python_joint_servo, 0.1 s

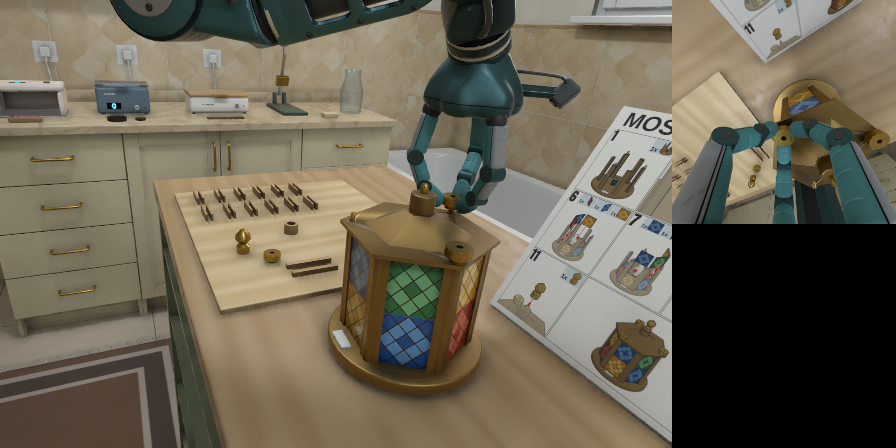R joints 56 40 67 36 -87 121, 436 -407 165, 1 1 -100, -99 -15 -1, 18, tips 0 -17 151, 15 8 151, -16 9 152. Torso joints 812. Base. Camera -7 -637 324, 68 63 -39, 70 -71 7
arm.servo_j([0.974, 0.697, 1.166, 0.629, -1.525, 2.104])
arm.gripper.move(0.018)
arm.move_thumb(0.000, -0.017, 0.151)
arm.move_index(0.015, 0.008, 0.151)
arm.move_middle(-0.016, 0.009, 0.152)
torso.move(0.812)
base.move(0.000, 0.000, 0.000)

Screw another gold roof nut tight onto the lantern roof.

arm.servo_j([0.973, 0.694, 1.157, 0.630, -1.515, 2.097])
arm.gripper.move(0.003)
arm.move_thumb(0.000, -0.003, 0.144)
arm.move_index(-0.004, -0.001, 0.141)
arm.move_middle(0.003, -0.004, 0.140)
